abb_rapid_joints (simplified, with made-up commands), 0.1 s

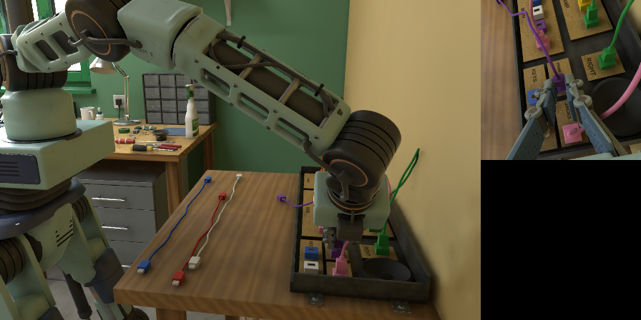R joints 39 75 33 54 7 73 -117, 626 -88 58, 0 67 -74, 100 1 1, 15. Torso joints 423. Base. Camera 567 -712 384, -17 94 -29, 98 17 -1
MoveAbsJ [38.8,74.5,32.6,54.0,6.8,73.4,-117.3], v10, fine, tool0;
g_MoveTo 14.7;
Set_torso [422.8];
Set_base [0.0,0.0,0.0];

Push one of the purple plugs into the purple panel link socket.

MoveAbsJ [38.1,75.3,31.9,54.0,6.0,72.0,-117.1], v150, fine, tool0;
g_MoveTo 0.0;
Set_torso [421.8];
Set_base [0.0,0.1,0.0];
